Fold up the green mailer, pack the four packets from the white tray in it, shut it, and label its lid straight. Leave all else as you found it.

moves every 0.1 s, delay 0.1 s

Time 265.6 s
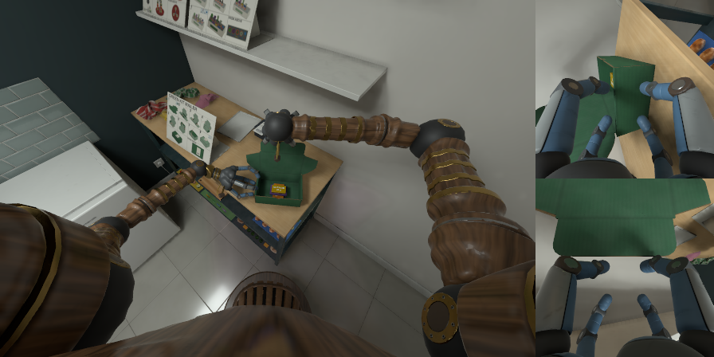C555 R514629407508564576434446553080t500450679i550500679m500550679r450500679e612584340 L482700380592537491466565432080t500550679i550500679m500450679r450500679e374643295 E505555

hold
R502500499 L502500499
R503500499 L503500499
hold
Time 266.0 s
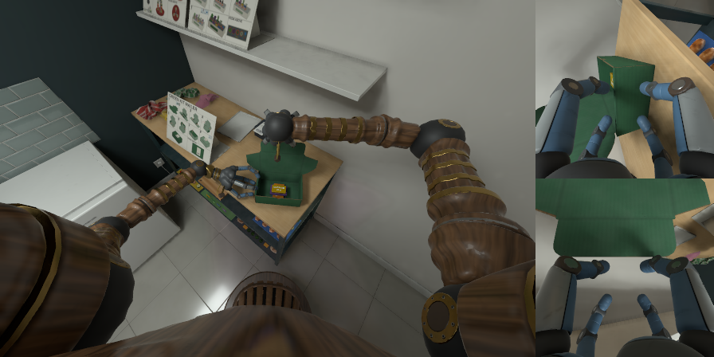C555 R514630407508564576434446553080t500450679i550500679m500550679r450500679e612584340 L482700380592537491467565432080t500550679i550500679m500450679r450500679e375643296 E505555

hold
hold
Re499508499
Re499522496
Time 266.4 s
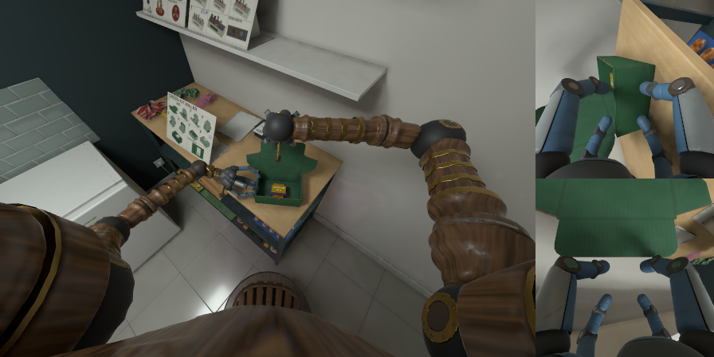C555 R515630407508564576434446553080t500450679i550500679m500550679r450500679e612584340 L482700380592537491467565432080t500550679i550500679m500450679r450500679e375643296 E505555

R501499499e499533493
Re496535492
Re494534492
Re493533492
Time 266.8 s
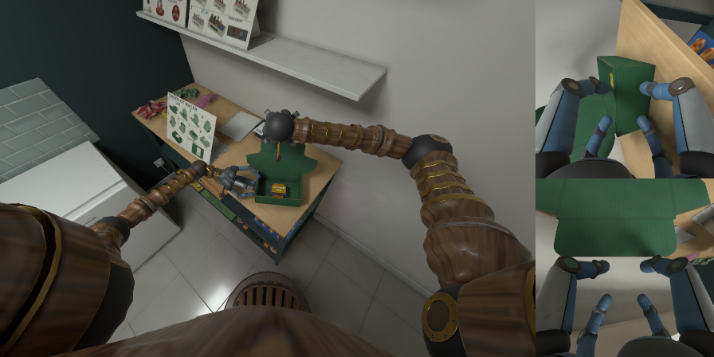C555 R515630407508565576434446553080t500450679i550500679m500550679r450500679e611596337 L482700380592537491467565432080t500550679i550500679m500450679r450500679e375643296 E505555

Re492531492
Re491532491
Re489532490
Re487530490
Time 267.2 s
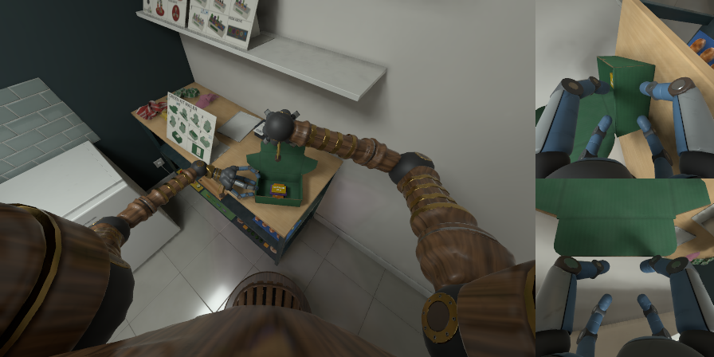C555 R515630407508565576434446553080t500450679i550500679m500550679r450500679e608610333 L482700380592537491467565432080t500550679i550500679m500450679r450500679e375643296 E505555

Re488529489
Re487528489
Re486527489
Re485526489
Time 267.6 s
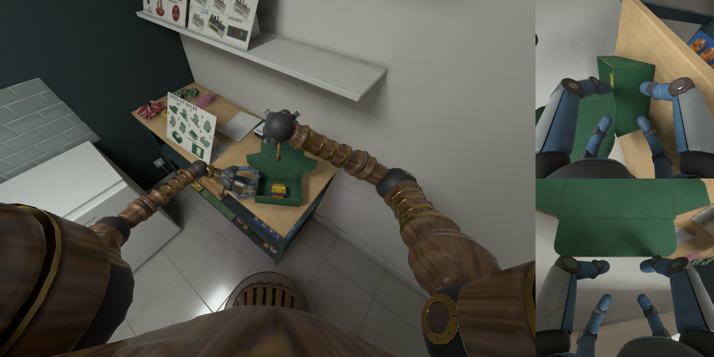C555 R515630407508565576434446553080t500450679i550500679m500550679r450500679e602623329 L482700380592537491467565432080t500550679i550500679m500450679r450500679e375643296 E505555

Re484525488
R501499499501500500500e483524488
Re483523488
Re486517491
